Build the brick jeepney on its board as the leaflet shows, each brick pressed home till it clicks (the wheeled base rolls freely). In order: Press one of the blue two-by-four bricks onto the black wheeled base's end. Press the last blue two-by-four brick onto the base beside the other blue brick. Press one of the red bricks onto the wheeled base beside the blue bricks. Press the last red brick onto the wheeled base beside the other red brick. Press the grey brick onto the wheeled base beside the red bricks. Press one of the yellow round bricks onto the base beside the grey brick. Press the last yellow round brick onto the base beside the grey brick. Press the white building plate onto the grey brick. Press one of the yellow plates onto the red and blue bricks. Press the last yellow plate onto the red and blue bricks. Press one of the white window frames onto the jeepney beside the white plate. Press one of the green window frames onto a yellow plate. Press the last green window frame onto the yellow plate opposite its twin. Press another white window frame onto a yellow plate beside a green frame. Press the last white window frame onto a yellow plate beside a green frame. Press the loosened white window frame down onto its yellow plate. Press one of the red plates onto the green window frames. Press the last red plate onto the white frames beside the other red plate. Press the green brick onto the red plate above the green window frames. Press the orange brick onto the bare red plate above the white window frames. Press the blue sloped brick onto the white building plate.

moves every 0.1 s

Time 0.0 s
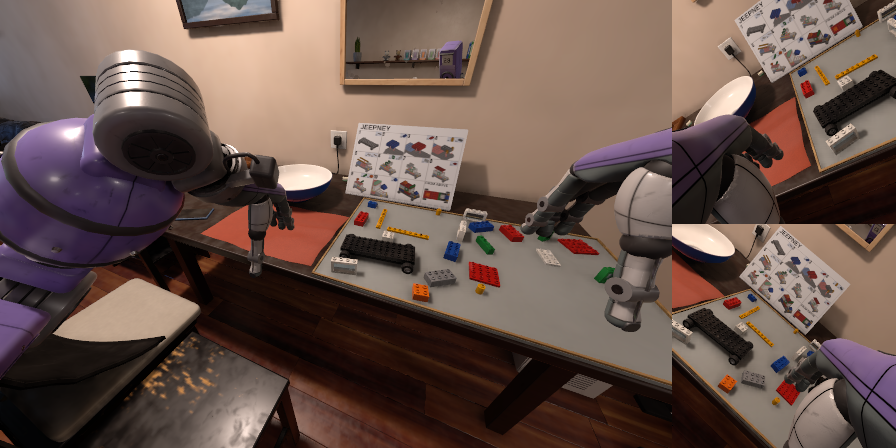C533 R555536290500600500520500598096t515488623i521606624m504606625r487607622e613526250 L475556321500600500481500402096t515512623i521394624m504394625r487393622e410553293 E511533

hold
R500498500 L500498500
R500494500e500494499 L500494500e500494499
R500488499e499489498 L500488500e500489498
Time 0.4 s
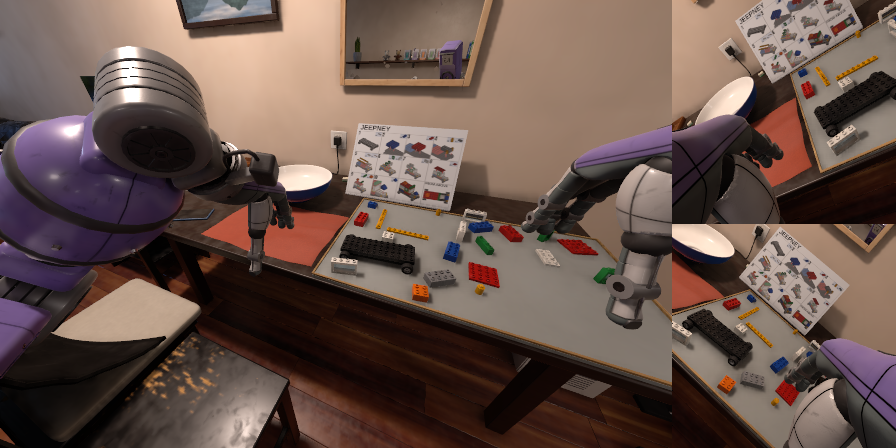C533 R555535290500600500520500598096t515488623i521606624m504606625r487607622e613527250 L475555322500600500481500402096t515512623i521394624m504394625r487393622e410553293 E511533

R500482499e499484497 L500482499e501483497
R500479500e498480498 L500478499e501480497
R500474500501500500500e498476498 L500473500501500500500e502477498
R500470500e497475499 L500470500e504475500
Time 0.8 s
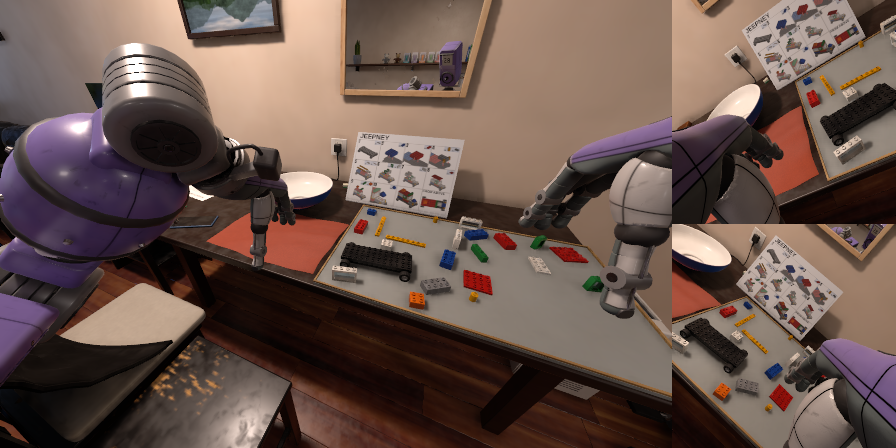C533 R556534292500600501520499598096t515488623i521606624m504606625r487607622e613528251 L476554324500600501480501402096t515512623i521394624m504394625r487393622e412554294 E511533

R500473500e497476499 L500473500e503477500
R500479500e498480499 L500479500e501480498
R500479500e498480499 L500479500e501480498
R500477500e498479499 L500478500e501479498
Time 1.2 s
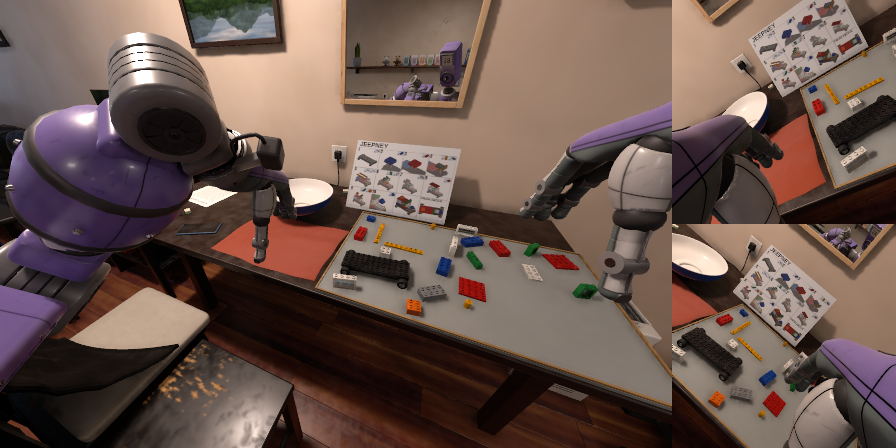C533 R556533294500600501520499598096t515488623i521606624m504606625r487607622e612527253 L476552325500600501480501402096t515512623i521394624m504394625r487393622e413553296 E511533

R500479500e499480498 L500479500e501480498
R500480500e499480498 L500479500e501481498
R500479500e499480498 L500478500e501480498
R500478500e498480498 L500478500e501480498
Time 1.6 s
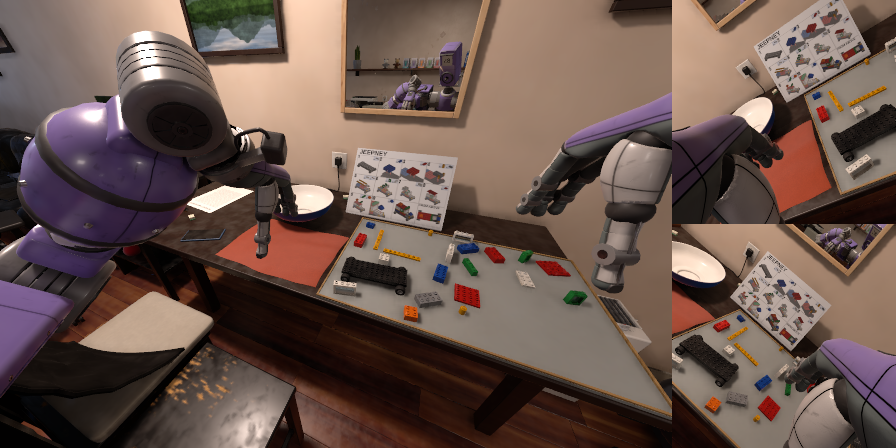C533 R556532296500600501520499598096t515488623i521606624m504606625r487607622e612527254 L476552327500600501480501402096t515512623i521394624m504394625r487393622e414553297 E511533

R500479499e498480498 L500479500e501481497
R500478500e498479498 L500478500e501479496
R500477500e498478498 L500477500e501478496
R500478500e498479497 L500478500e501479496
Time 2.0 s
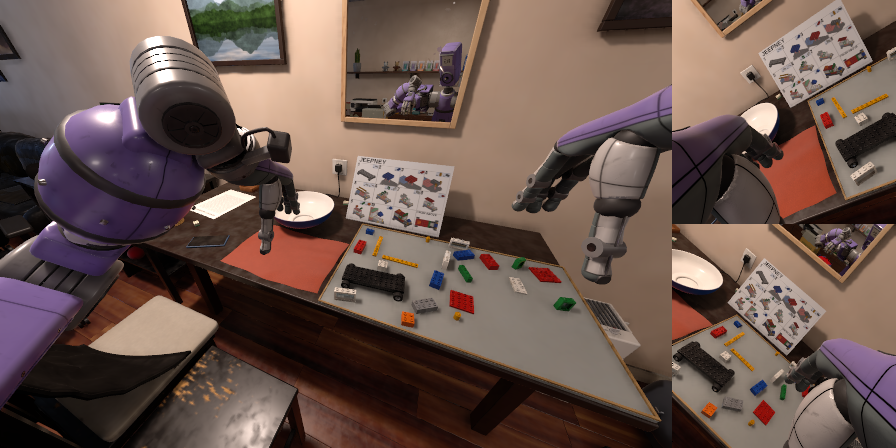C533 R557533298500600501520499598096t515488623i521606624m504606625r487607622e612528256 L477553330500600501480501402096t515512623i521394624m504394625r487393622e415554298 E511533

R500479500e498481497 L500479500e501480495
R500481500e498482496 L500481500e500480493
R500486501e499484494 L500487500e498483491
R500492501e499490495 L500493501e499490493
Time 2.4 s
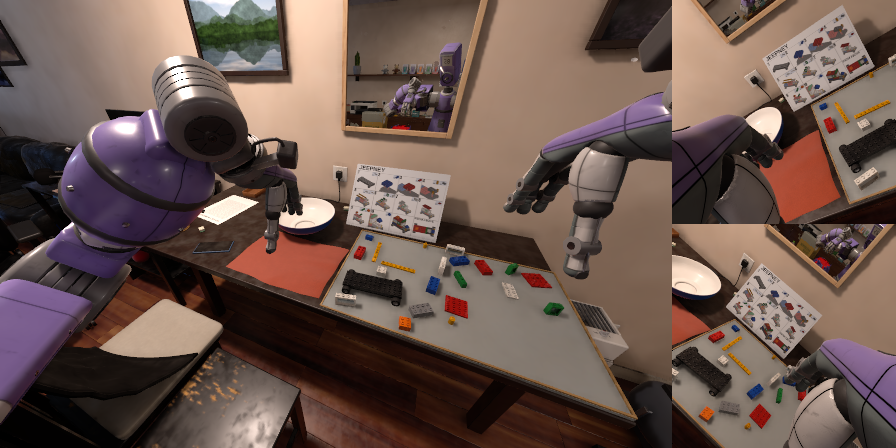C533 R558536302500600501520499598096t515488623i521606624m504606625r487607622e612531257 L478556334500600501480501402096t515512623i521394624m504394625r487393622e416556299 E511533

R500498501499500500500 L500499501499500500500e502498497
hold
R500500500
hold
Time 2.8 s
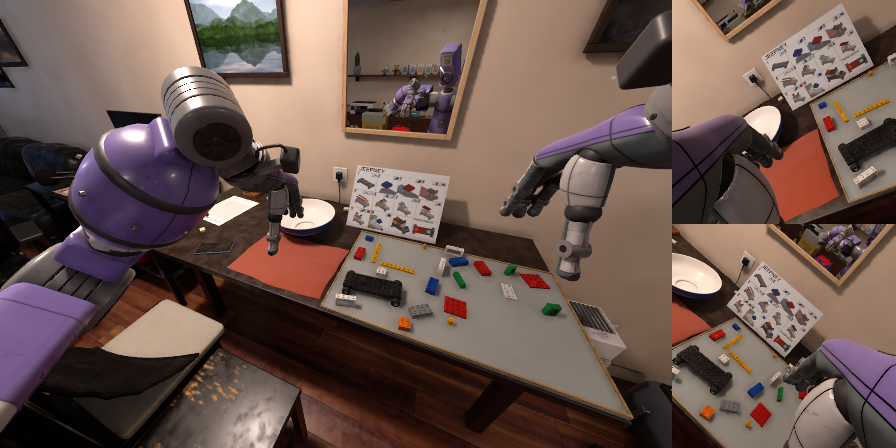C533 R558537303500600500520500598096t515488623i521606624m504606625r487607622e612531257 L478557335500600500480500402096t515512623i521394624m504394625r487393622e416557299 E511533

hold
hold
L501501501500501501500
L501506503499505502500e495497498
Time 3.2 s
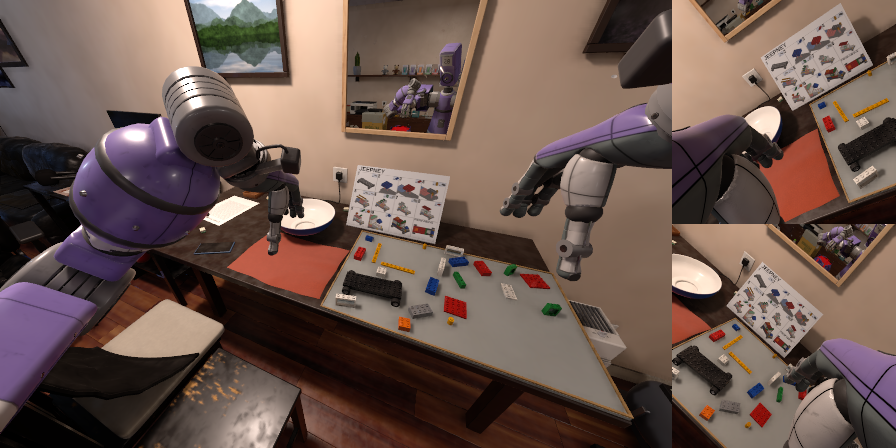C533 R558537303500600500520500598096t515488623i521606624m504606625r487607622e612531257 L478558335499600500479500402096t515512623i521394624m504394625r487393622e416557299 E511533

L501512505498510504500e489494496
L500519508497515505500e483491493
L498527510497518505500e479489490
L493534512496520504500e474486486
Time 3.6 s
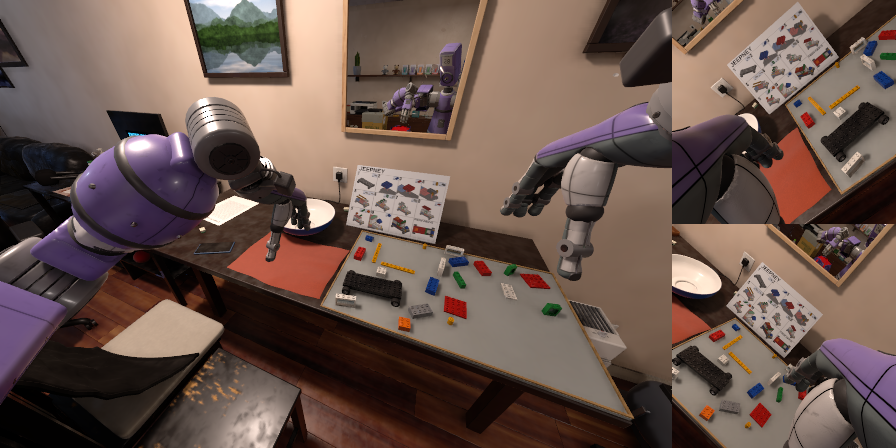C533 R558537303500600500520500598096t515488623i521606624m504606625r487607622e612531257 L477567338491600496458493410096t515512623i521394624m504394625r487393622e410553296 E511533

L486539513495520502500e471485482
L478541514495518499500e471486479
L471542515497515497500e470485476
L464541515499511495500e471486474
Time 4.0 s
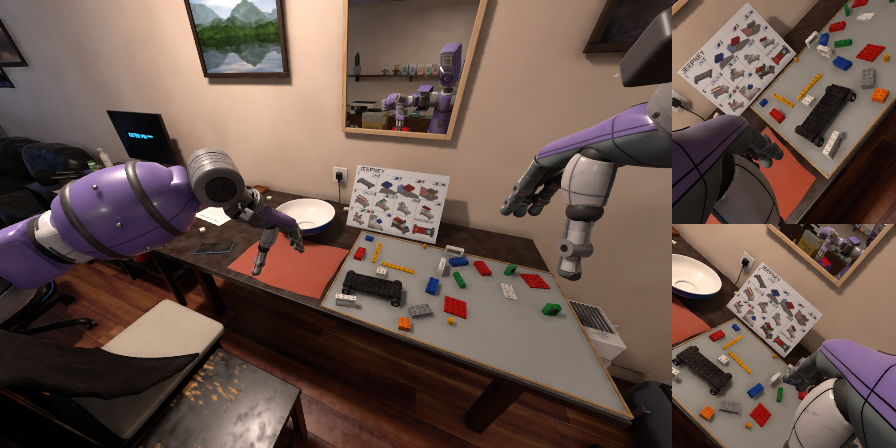C533 R558537303500600500520500598096t515488623i521606624m504606625r487607622e612531257 L468585344490599492437488424096t515512623i521394624m504394625r487393622e398547288 E511533

L460536515502506493500e473487473
L458531514504503493500e477490474
L460525512505500495500e482491478
L466518509504499496500e486494481
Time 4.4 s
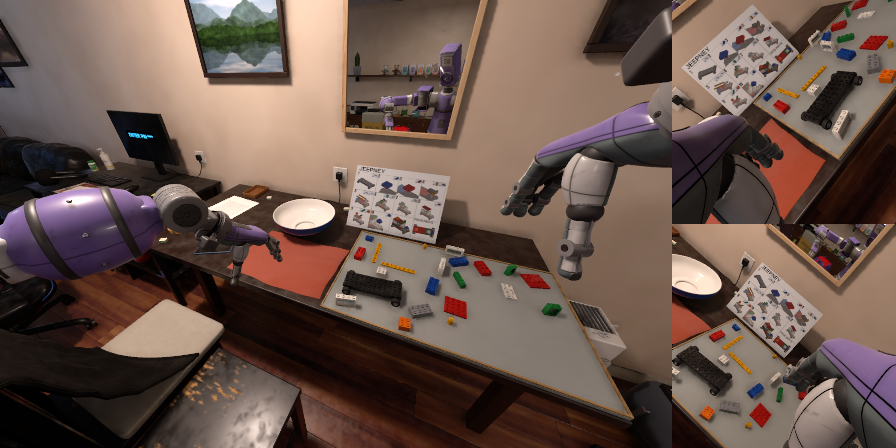C533 R558537303500600500520500598096t515488623i521606624m504606625r487607622e612531257 L451597350498600498433497425096t515512623i521394624m504394625r487393622e389542278 E511533

L476512505503499498500e491497487
L487506502502499499500
hold
hold
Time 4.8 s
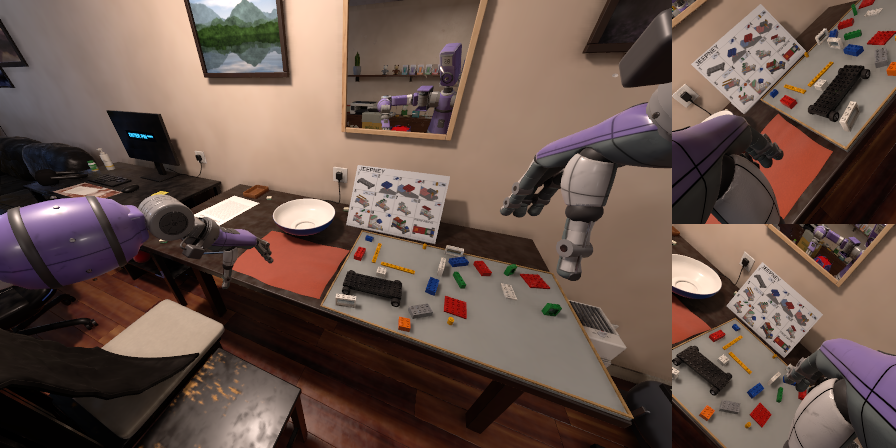C533 R558537303500600500520500598096t515488623i521606624m504606625r487607622e612531257 L446600351500600500434500425096t515512623i521394624m504394625r487393622e386542274 E511533

hold
R510517506500496500500e511508483
R520535511500492500500
R526543512500490500500
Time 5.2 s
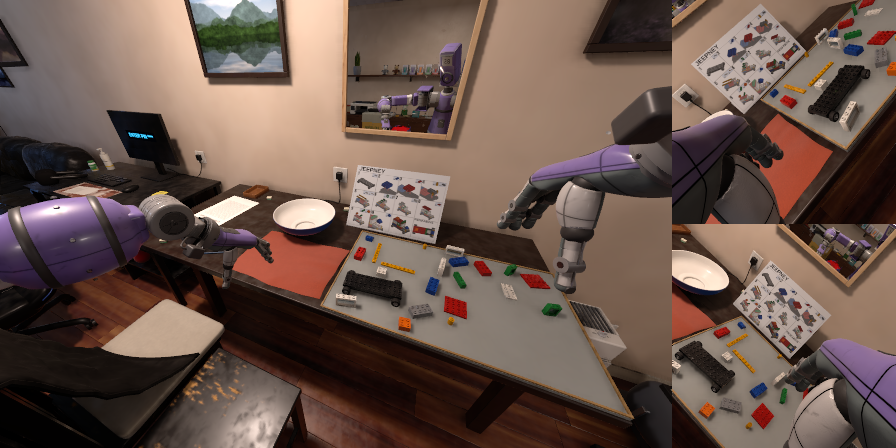C533 R563546306500600499512501599096t515488623i521606624m504606625r487607622e616535251 L447600351500600500434500425096t515512623i521394624m504394625r487393622e386542274 E511533

R525542513501490500500
R524542513501490500500
R524541512500490500500
R525542513500490500500
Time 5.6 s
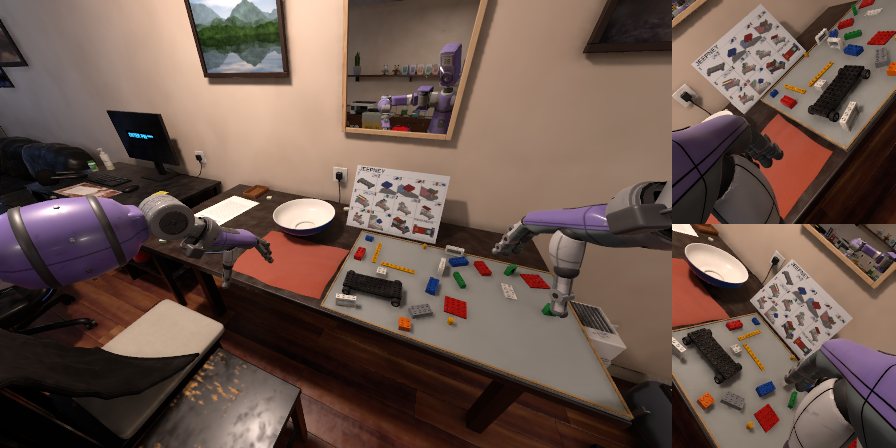C533 R573564311500600499497501600096t515488623i521606624m504606625r487607622e621544237 L447599351500600500434500425096t515512623i521394624m504394625r487393622e386542274 E511533

R525542513501490500500
R524542513501490500500
R525542512500490500500
R524542512500490500500
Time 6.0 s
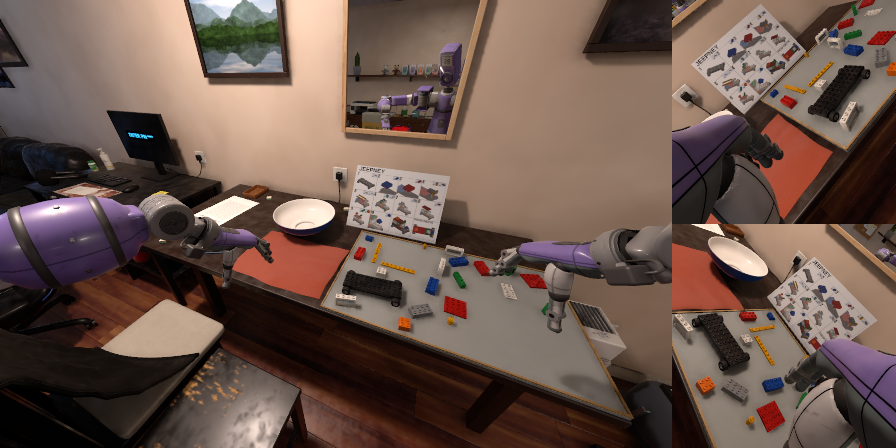C533 R584582317500600499482501598096t515488623i521606624m504606625r487607622e623548229 L447599351500600500434500425096t515512623i521394624m504394625r487393622e386542274 E511533

R524542513501490500500
R524542513501490500500
R523539512501491500500e498508501
R514525507500494500500
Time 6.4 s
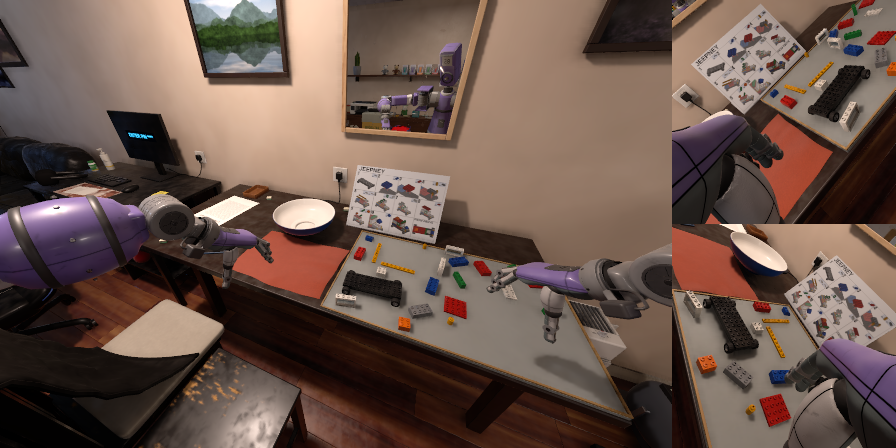C533 R593599322500600500468500595096t515488623i521606624m504606625r487607622e622553228 L447599351500600500434500425096t515512623i521394624m504394625r487393622e386542274 E511533

hold
R500500500
hold
hold
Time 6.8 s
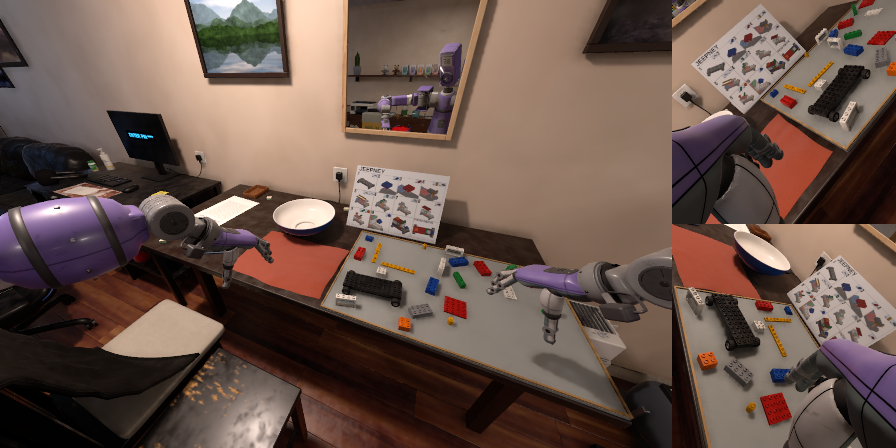C533 R594600322500600500468500595096t515488623i521606624m504606625r487607622e622553228 L447600351500600500434500425096t515512623i521394624m504394625r487393622e386542274 E511533

B505498502
B515494506
B526489510
B536485514
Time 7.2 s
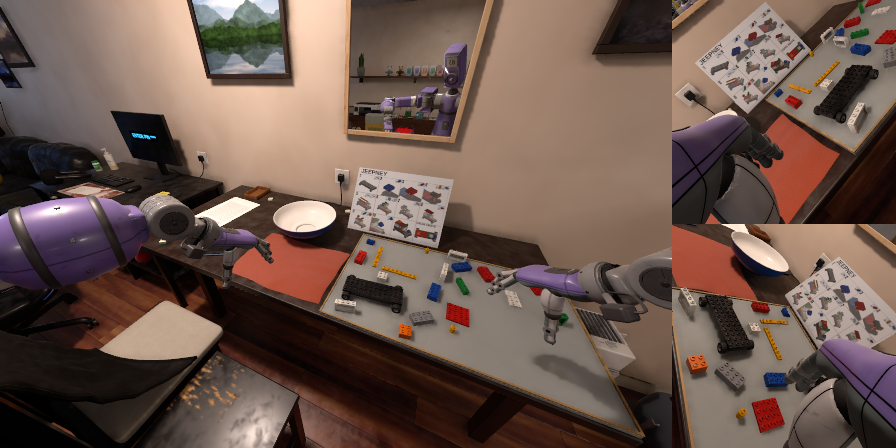C532 R594599322500600500468500595096t515488623i521606624m504606625r487607622e621553226 L447599351500600500434500425096t515512623i521394624m504394625r487393622e386542274 E511533

B545481517
B552479520
B557477522
B561476524
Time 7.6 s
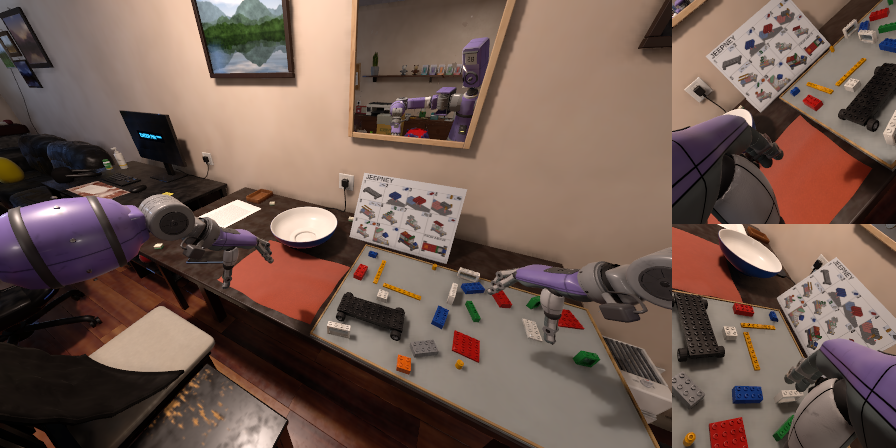C533 R594599322500600500468500595096t515488623i521606624m504606625r487607622e620553224 L447600351500600500434500425096t515512623i521394624m504394625r487393622e385542273 E511533

B563475524
B563475524
B560476524
B555478522
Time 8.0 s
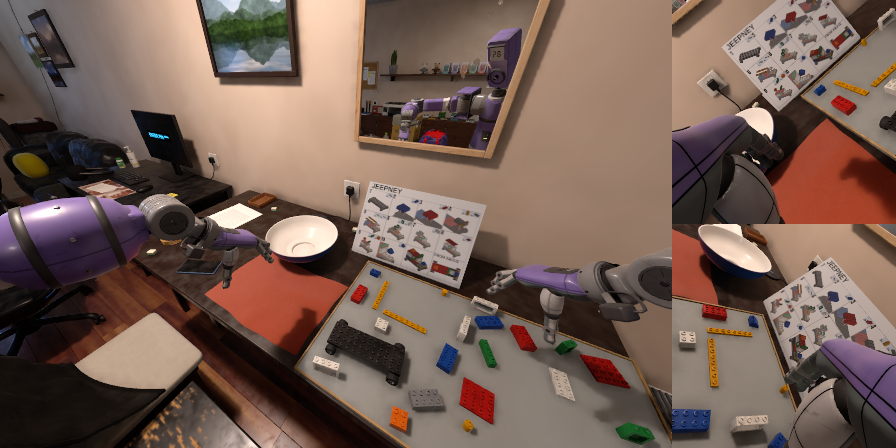C533 R593600322500600500468500595096t515488623i521606624m504606625r487607622e620553224 L446600351500600500434500425096t515512623i521394624m504394625r487393622e385542272 E511533

B549480519
B543482516
B534486513
B523490509
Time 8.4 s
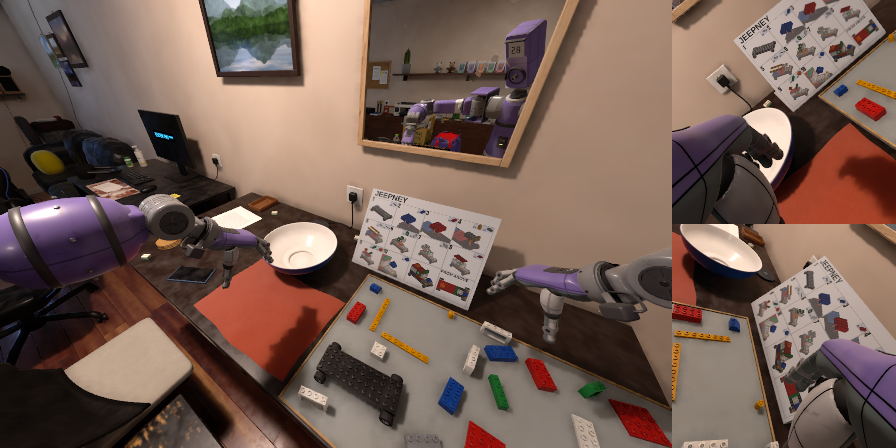C533 R593600322500600500468500595096t515488623i521606624m504606625r487607622e621553226 L446600351500600500434500425096t515512623i521394624m504394625r487393622e385542273 E511533

B512495505
hold
hold
hold
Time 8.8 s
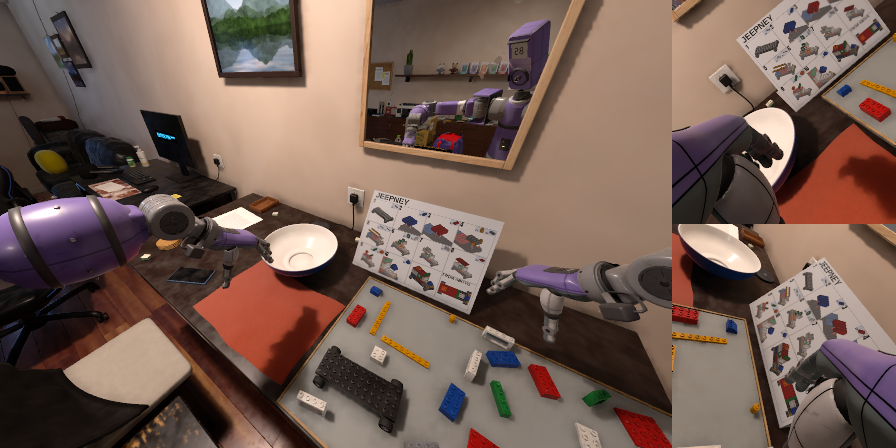C533 R594599322500600500468500595096t515488623i521606624m504606625r487607622e622553229 L447600351500600500434500425096t515512623i521394624m504394625r487393622e387542275 E511533

hold
hold
hold
hold
E498501
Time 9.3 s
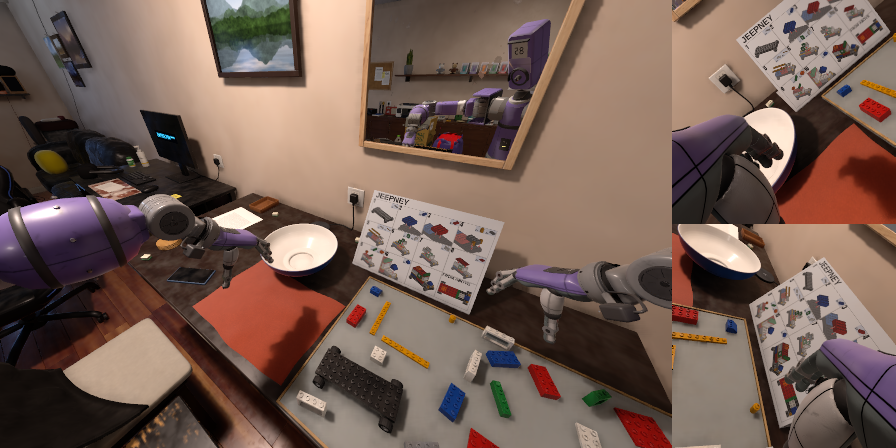C533 R594599322500600500468500595096t515488623i521606624m504606625r487607622e622553228 L447600351500600500434500425096t515512623i521394624m504394625r487393622e386542274 E511533

E483509
E455525
E419543
E389560
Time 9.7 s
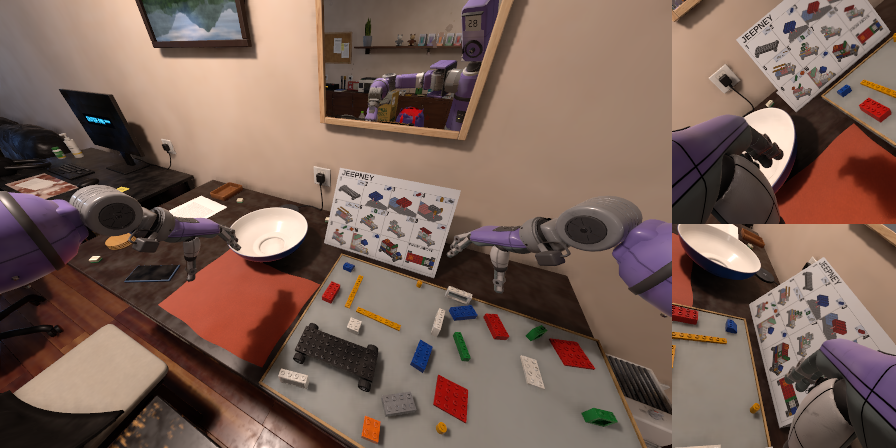C539 R572597340500600500449500586096t515488623i521606624m504606625r487607622e619550254 L422597338500600500451500413096t515512623i521394624m504394625r487393622e379540251 E499539

E369570
E365573
E377566
E403552
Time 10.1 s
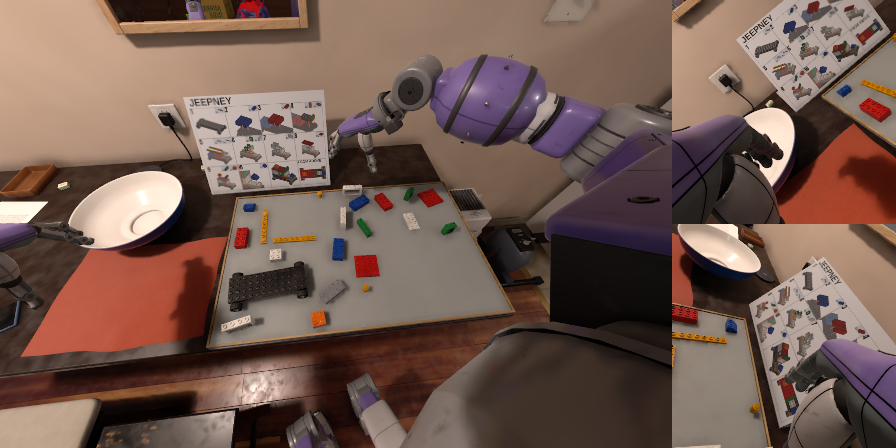C556 R503591365500600500411500546096t515488623i521606624m504606625r487607622e588544316 L376591284500600500504500400096t515512623i521394624m504394625r487393622e385534187 E468556

E439533
hold
hold
hold
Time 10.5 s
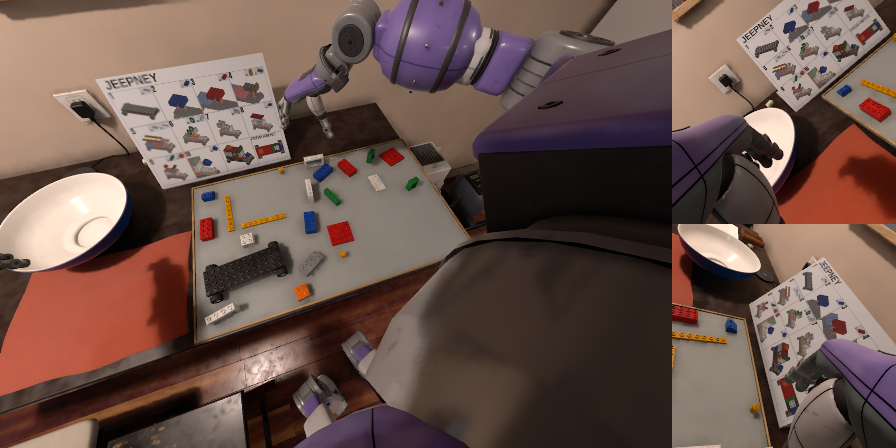C561 R483590365500600500405500532096t515488623i521606624m504606625r487607622e574543330 L370590266500600500519500402096t515512623i521394624m504394625r487393622e394532172 E459561

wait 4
Rr500499500
Ri501500500m501500500r500482501
Ri502500500r501452490
Ri502500500m502500500r502438461
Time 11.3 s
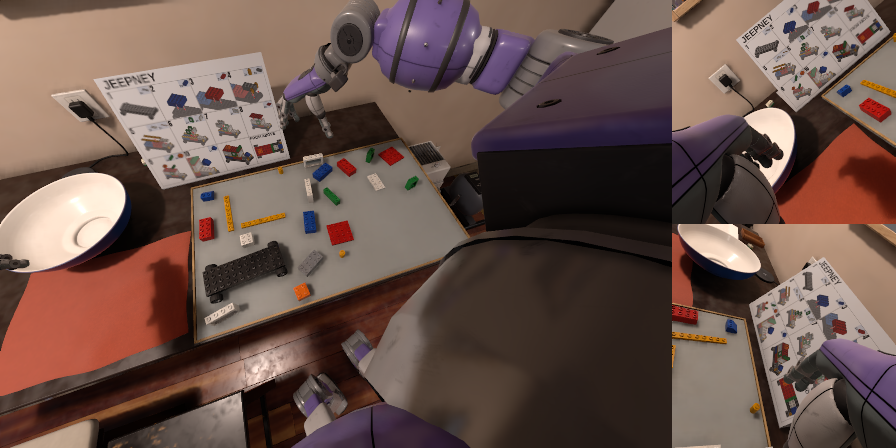C561 R482590365500600500405500532096t515488623i523605624m505606625r488570617e574543330 L370590266500600500519500402096t515512623i521394624m504394625r487393622e394532171 E459561

Rr502457450
Rr502484462
Rr501498481
Rr500500492
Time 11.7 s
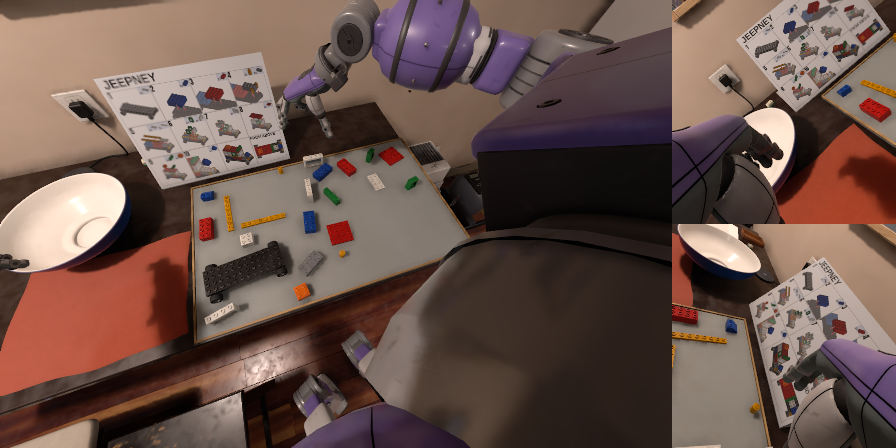C561 R482590365500600500405500532096t515488623i523606624m506606625r490540569e574543330 L370590266500600500519500402096t515512623i521394624m504394625r487393622e394532171 E459561

R500501499500501500500t500502501i500495501m500498500
R500507493500506500500t500507501i500492501m500492500
R500515485500513500500t500511501i501493501m500488500
R500519480500517500500t500507501i501495500m500495500
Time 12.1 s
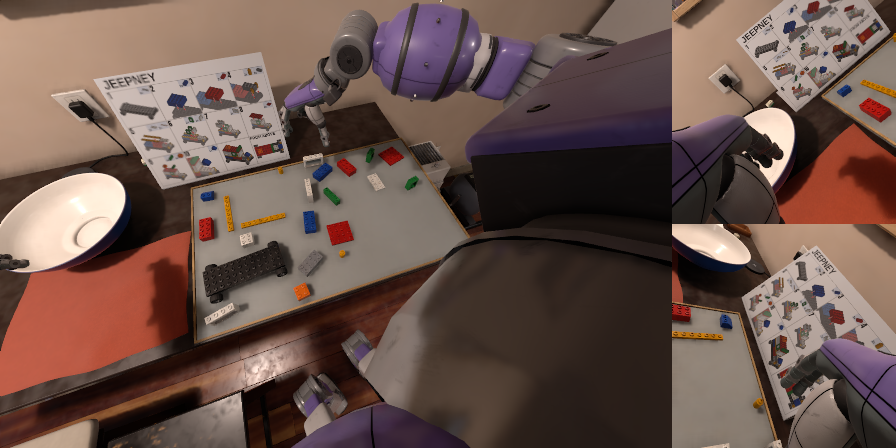C561 R482594361500600500410500544085t515497624i524597626m506597625r490540566e575543329 L370590266500600500519500402096t515512623i521394624m504394625r487393622e394532171 E459561

R499519479500518500500t500504500i500496500m500496500
R499519480500517500500t500508501i500495500m500496500r500500499
R499519480500517500500t500501500i500499500m500499500
R499519480500517500500m500499500
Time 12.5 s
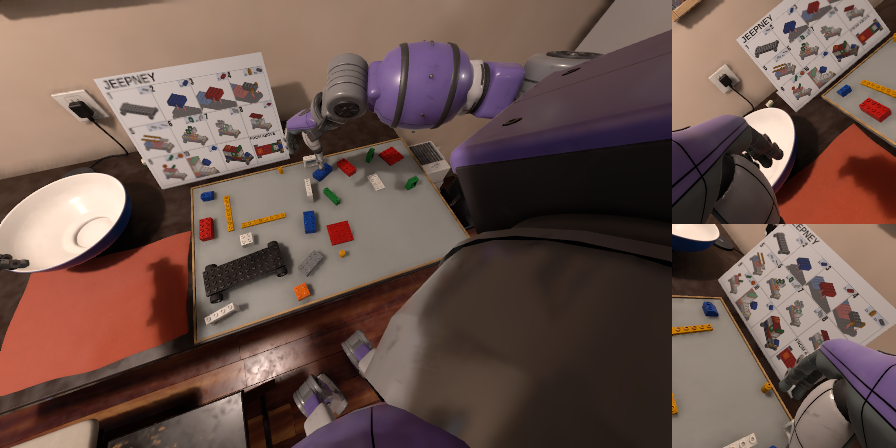C561 R482602352500600500424500565078t515501625i524593626m506594625r490540566e576547328 L370590266500600500519500402096t515512623i521394624m504394625r487393622e394532171 E459561

R499520480500518500500
R499520480500518500500
R499521480500518500500
R499521480500518500500
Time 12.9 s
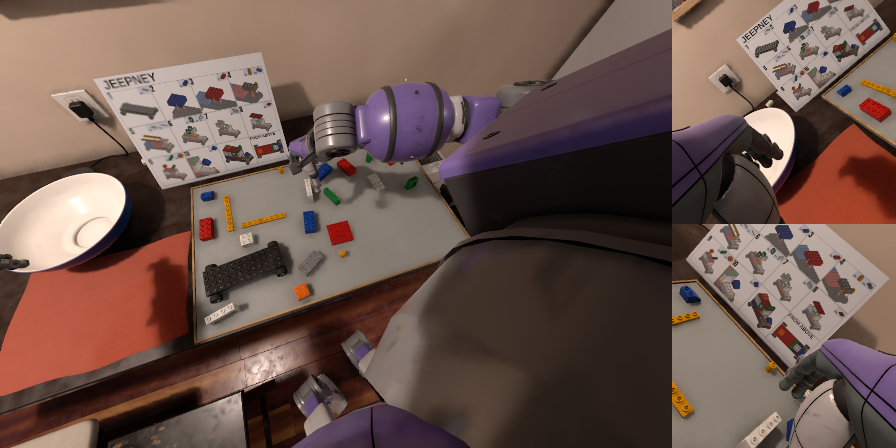C561 R482610344500600500444500583080t515499625i524594626m506594625r490540566e572555326 L370590266500600500519500402096t515512623i521394624m504394625r487393622e394532171 E459561

R499521480500517500500
R499522479500517500500e484523495
R500522480500517499500
R500522481500517499500
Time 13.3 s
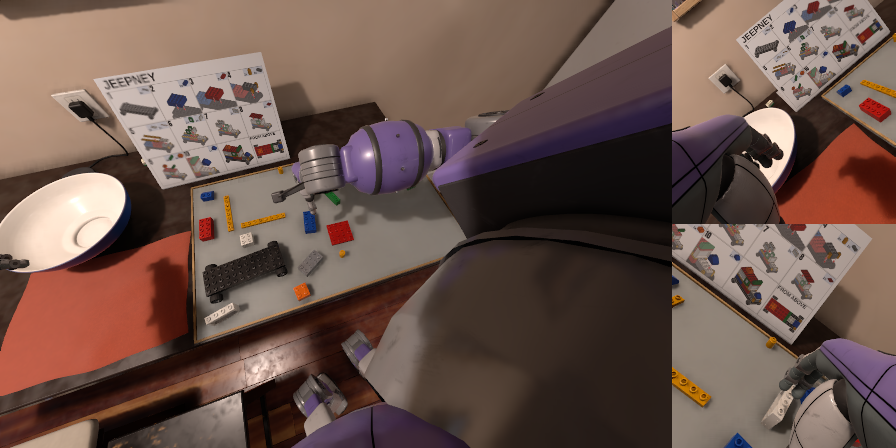C561 R482620335500600500467500594080t515499625i524594626m506594625r490540566e566565324 L370590266500600500519500402096t515512623i521394624m504394625r487393622e394532171 E459561

R499524481500517500500
R499523484500513500500
R500520489500509499500
R500512494500505499500
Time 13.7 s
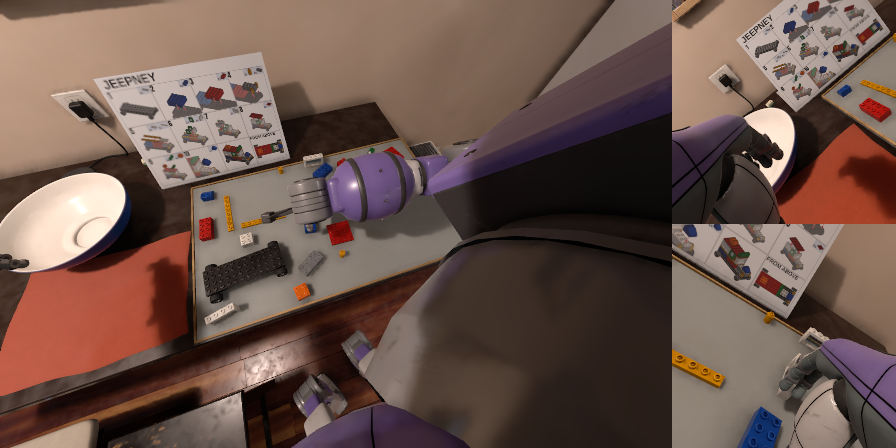C561 R481628329500600500484500599080t515499625i524594626m506594625r490540566e560575319 L370590266500600500519500402096t515512623i521394624m504394625r487393622e394532171 E459561

R500505498500502500500
hold
hold
R500500500
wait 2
R500510500
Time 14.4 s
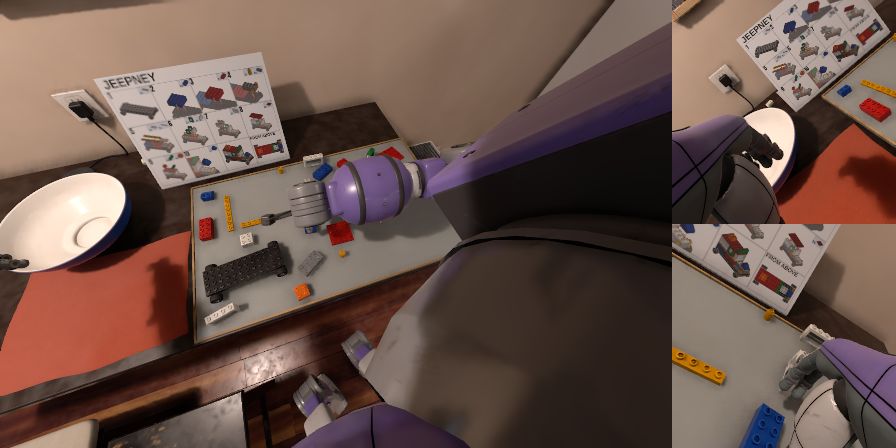C561 R481629329500600500485500599080t515499625i524594626m506594625r490540566e560576319 L370590266500600500519500402096t515512623i521394624m504394625r487393622e394532171 E459561

R500519500
R499520499
R500515499e499502499
R500511500
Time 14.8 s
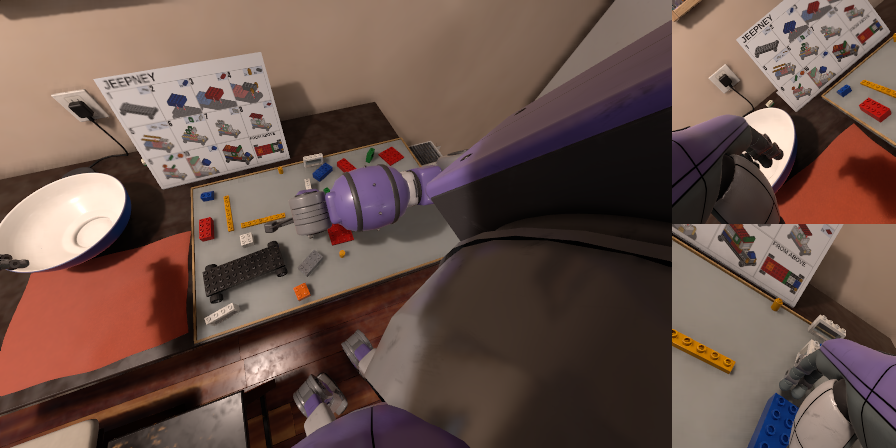C561 R481636329500600500485500599080t515499625i524594626m506594625r490540566e559578317 L370590266500600500519500402096t515512623i521394624m504394625r487393622e394532171 E459561

R500507501
R500504500
hold
hold
